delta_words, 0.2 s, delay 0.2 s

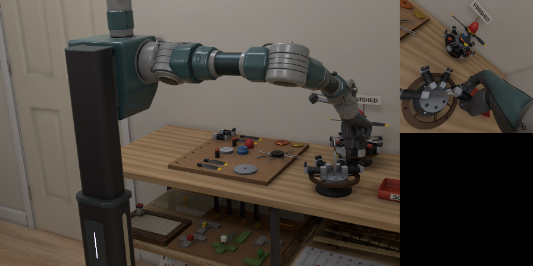R 450 554 1500, 0 99 -13, 67 10 74, 20, tips 15 30 124, 23 64 125, 7 65 125, -10 43 56, -22 41 51. Base. Camera 695, -1 30 95, 100 5 0

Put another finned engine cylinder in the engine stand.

R left 4 down 46 near 22 tipnear 1 cw 1 close 15t502523492i498488496m499490496r500499500l501499501 B500500500
